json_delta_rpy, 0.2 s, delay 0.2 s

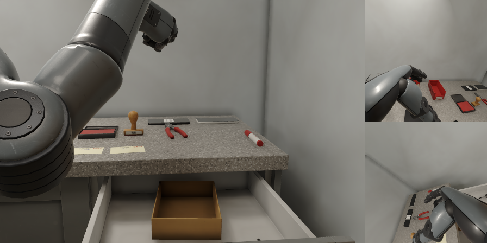R 364 -524 1154, 93 18 -33, 5 -93 -36, 53, tips 17 -1 124, 28 92 125, 6 44 75, -13 40 67. L 507 10 1152, 19 -72 -67, -98 -11 -17, 96, tips 17 13 122, 29 -106 124, 6 -107 125, -18 -107 121. Camera -431 -520 1119, 98 -10 -20, -10 -100 0

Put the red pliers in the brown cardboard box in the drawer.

{"right": {"position": {"x": 41.7, "y": -11.8, "z": -30.0}, "rotation": {"roll": -1.0, "pitch": 1.0, "yaw": 2.7}, "grip": 0.50, "thumb": {"thumb_x": 0.1, "thumb_y": -12.5, "thumb_z": -0.9}, "index": {"index_x": 1.4, "index_y": 14.3, "index_z": 0.1}, "middle": {"middle_x": 0.0, "middle_y": 0.0, "middle_z": 2.0}, "ring": {"ring_x": 0.0, "ring_y": 0.0, "ring_z": 1.0}}, "left": {"position": {"x": 0.0, "y": 0.1, "z": 0.0}}}
